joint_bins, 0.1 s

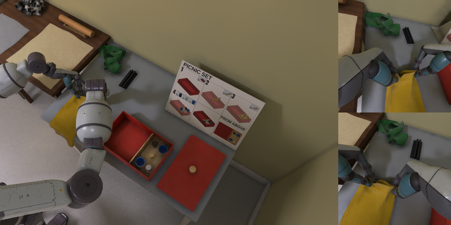R joints 56 36 -60 83 61 -70 47, 690 -126 39, -44 31 -84, 89 1 -47, 0, tips 19 50 153, 31 64 155, 6 63 154. L joints 37 15 -29 84 48 -71 48, 686 -27 40, -35 -67 -66, -89 0 46, 0, tips 20 -48 154, 29 -65 156, 5 -60 154. Torso joints 554. Base. Camera 328 -809 1287, 38 23 -90, 55 -84 1

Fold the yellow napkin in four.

131 123 128 116 133 124 122 0 128 128 128 128 128 128 128 128 128 133 126 128 119 131 124 127 1 128 128 128 128 128 128 128 128 128 128 128 128 128
